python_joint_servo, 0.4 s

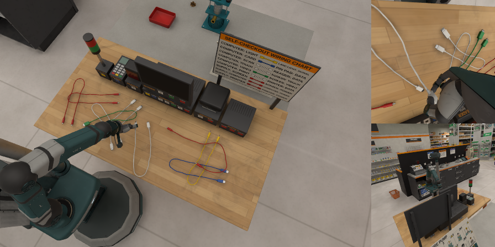R joints -82 15 120 14 -131, 168 523 951, 55 69 -47, -61 -5 -79, 5, tips 17 31 108, 20 57 108, 6 45 63. Torso joints 570. Base. Camera 579 268 2088, -15 31 -94, 90 43 0
arm.servo_j([-1.433, 0.266, 2.092, 0.236, -2.293])
arm.gripper.move(0.005)
arm.move_thumb(0.017, 0.031, 0.108)
arm.move_index(0.020, 0.057, 0.108)
arm.move_middle(0.006, 0.045, 0.063)
torso.move(0.570)
base.move(0.000, 0.000, 0.000)

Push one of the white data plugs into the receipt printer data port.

arm.servo_j([-1.461, 0.465, 1.859, 0.552, -2.289])
arm.gripper.move(0.000)
arm.move_thumb(0.016, 0.034, 0.104)
arm.move_index(0.021, 0.046, 0.102)
arm.move_middle(0.006, 0.046, 0.062)
